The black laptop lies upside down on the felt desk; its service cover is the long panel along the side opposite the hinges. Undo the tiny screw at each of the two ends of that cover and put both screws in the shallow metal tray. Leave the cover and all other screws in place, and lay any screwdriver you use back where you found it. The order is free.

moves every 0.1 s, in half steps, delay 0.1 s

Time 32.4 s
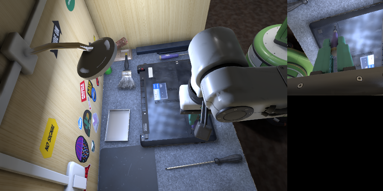C557 R521616300500600500401500514013e604561297

R500498502500624500500
R500500500500622500500
R500500500500614500500
R500500500500572500500
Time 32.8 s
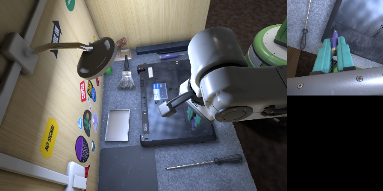C557 R521616300500600500449500586013e604561297

R500498502500528500500
hold
hold
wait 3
R500504498
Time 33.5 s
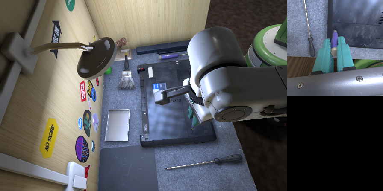C557 R521616300500600500469500595013e603562297

R498510498500492500500
R498508498500450500500
R500504498500406500500
R502504498500382500500e504506499
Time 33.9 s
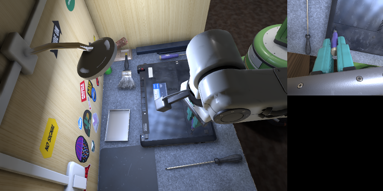C557 R521617300500600500447500585013e603562297

R502504500500378500500
R502504500498376500500
R502504500498376500500
R502504500500376500500e504512501
